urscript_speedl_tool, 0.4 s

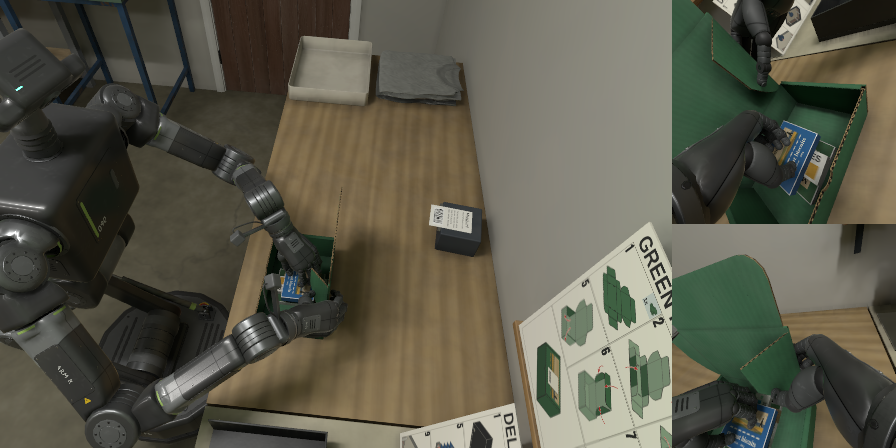R 8 879 494, 8 62 78, 100 0 -10, 31, tips 13 22 125, 21 68 125, 4 69 126, -12 70 122, -27 74 109. L -60 958 587, 0 100 0, -76 0 65, 25, tips 15 -26 123, 21 -66 125, 4 -68 125, -13 -71 122, -27 -73 109. Base. Camera 1822, 3 78 62, 100 -4 0

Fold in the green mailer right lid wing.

speedl(in_tool([0.004, 0.005, 0.006, 0.00, 0.00, 0.00]), a=5) # right
rq_move(191) # right
set_thumb([0.000, 0.000, 0.000]) # right
set_index([0.000, -0.017, 0.000]) # right
set_middle([0.000, -0.018, 0.000]) # right
set_ring([0.000, -0.015, 0.000]) # right
set_little([0.000, -0.015, 0.000]) # right
speedl(in_tool([-0.001, 0.000, 0.000, 0.00, 0.00, 0.00]), a=5) # left
rq_move(178) # left
set_thumb([-0.002, 0.005, 0.002]) # left
set_index([0.000, -0.006, 0.001]) # left
set_middle([0.000, -0.002, -0.002]) # left
set_ring([0.000, 0.000, 0.000]) # left
set_little([0.000, 0.000, 0.000]) # left
set_base([0.000, 0.000, 0.000])
